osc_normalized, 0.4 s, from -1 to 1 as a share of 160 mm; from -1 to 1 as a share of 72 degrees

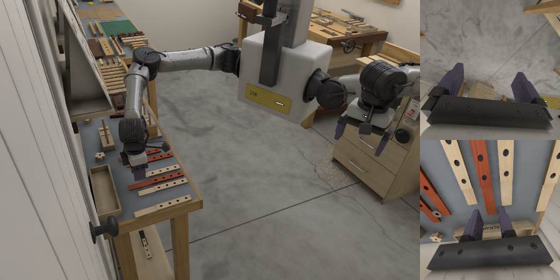R 626 -160 64, 0 0 -100, 41 91 0, 32. L 322 410 316, 0 0 -100, 0 -100 0, 94. Base. Camera 1080 531 784, -62 -52 -59, -65 76 2

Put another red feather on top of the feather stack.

[-0.007, -0.005, -0.265, 0.000, 0.000, -0.014, 0.32, 0.000, 0.000, 0.000, 0.000, 0.000, 0.000, -1.00, 0.000, 0.000, 0.000]
